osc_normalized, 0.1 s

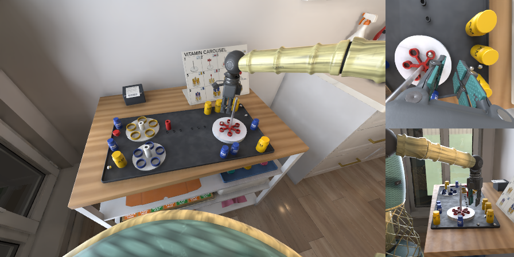R 773 36 891, 0 0 -100, 100 -2 0, 28. Camera 128 23 1372, 67 20 -71, 29 -96 0

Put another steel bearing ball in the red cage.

[0.065, -0.101, -0.013, -0.001, 0.003, 0.083, 0.50]
